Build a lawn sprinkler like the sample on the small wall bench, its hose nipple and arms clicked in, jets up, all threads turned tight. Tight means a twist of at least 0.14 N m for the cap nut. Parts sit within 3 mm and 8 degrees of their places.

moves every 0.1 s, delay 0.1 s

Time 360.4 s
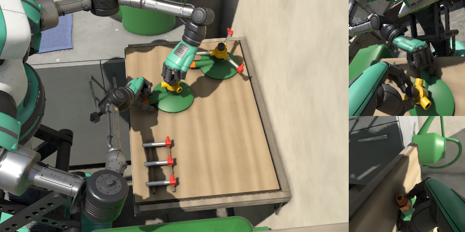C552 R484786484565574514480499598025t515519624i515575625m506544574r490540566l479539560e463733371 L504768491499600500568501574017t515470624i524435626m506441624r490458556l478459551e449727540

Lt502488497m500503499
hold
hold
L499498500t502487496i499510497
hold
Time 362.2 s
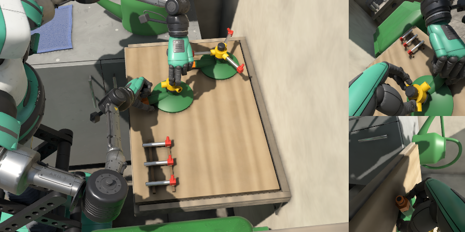C552 R483786484565574514480499598025t515519624i515574625m506544574r490540566l479539560e463733371 L504767493499600501483499599032t515477624i524428626m506431625r490458558l478460552e431728558

L498500501500449499500r500500504l500500502
L497500500500450500500m500499500r500500502l500500502e486492509
L497500500499451500500r500500502
L497500499499449500500l501500502e508507495
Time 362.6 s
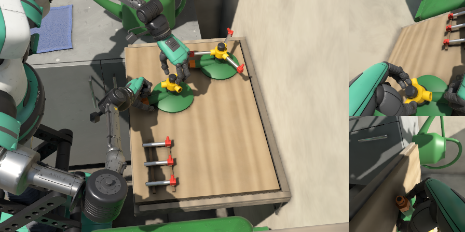C552 R483786484565574514480499598025t515519624i515574625m506544574r490540566l479539560e463733371 L503767494499600501419499558035t515478624i524428625m506428625r490459564l478461556e421725564

L498500499500446500500r500501501l501500502
L498500499500443500500r500501501
L498499498501441500500e540505471
L498500498501452500500
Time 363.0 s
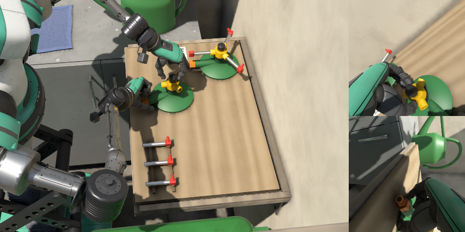C552 R483786484565574514480499598025t515519624i515574625m506544574r490540566l479539560e464733371 L502767493500600499401500483035t515478624i523428625m506428625r490460565l479461559e428728560

L499499499501475500500
L499500500501492501500
hold
hold
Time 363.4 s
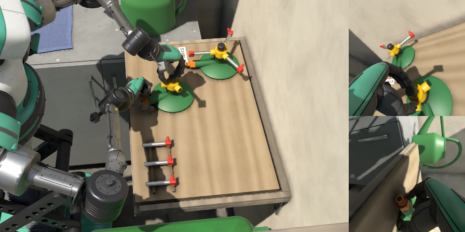C552 R483786484565574514480499598025t515519624i515574625m506544574r490540566l479539560e463733371 L501767493501600500419500442035t515478624i523428625m506428625r490460566l479461559e437729552

L501501501500501501500t500496500i500504500m500504500
L501502501500503501500i500509500
L501501501500506501500t500496500i500504500m500504500
L500500501500509501500t500496500i500499500m500504500
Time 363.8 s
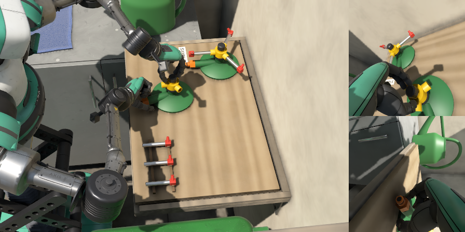C552 R483786484565574514480499598025t515519624i515574625m506544574r490540566l479539560e463733371 L502767493500600500418500443029t515475624i524432625m506431625r490460566l479461559e437729553

L500500500500516500500m500504500
L501500500500526500500t500497500m500504500
L501500501500540500500i500502500m500501500e472491523
L501500502499552500500t501488497i499508499m500504498r500500498l500500499
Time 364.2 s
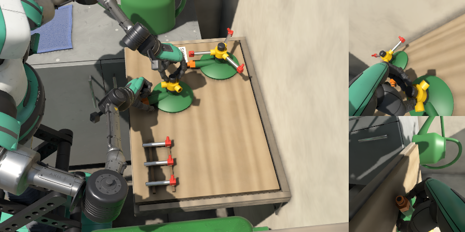C552 R483786484565574514480499598025t515519624i515574625m506544574r490540566l479539560e463733371 L502768493499600500406499466023t515472624i524431625m506436625r490460566l479461559e432728557

L502499502499554500500t500499500i500501500m500501500r500500501l500500501
L503498501499551499500t500497499i500502499m500501500r500500501
L503499499499549500500t500487496i499508498m500506498r500499498l500499498
L503499499498549500500t502476491i499513496m500510495r500500497l501500497
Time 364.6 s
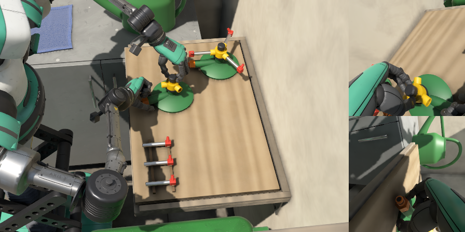C552 R483786484565574514480499598025t515519624i515574625m506544574r490540566l479539560e463733371 L503768494499600501408498540020t516469624i524432625m506438624r490460566l479461560e422725564

L503499499498550500500t502476491i498514496m499510496r500500497l501500497
L502498498499553500500t502476490i498514496m499510496r500500497l501499498
L501498497499556499500i498515496r500500497l501500498e532504478
L501499497499558499500r500500497l500500498
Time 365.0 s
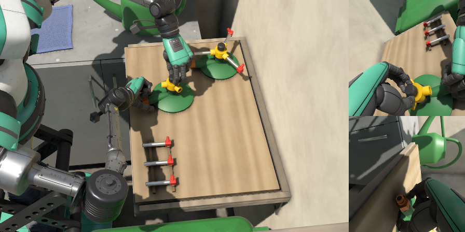C552 R483786484565574514480499598025t515519624i515574625m506544574r490540566l479539560e463733371 L504768494498600501460498592015t516467623i523433625m506440624r490460562l479461556e427728561

L501499497500559500500t502478491r500500497l500500498
L499499496500559500500t502480493i498514496m500508497l500500498
L499499496500554500500t502483494i498512496m500507497r500499497l500499498
L499498498500532500500t501485495i499510497m500506498l500499498
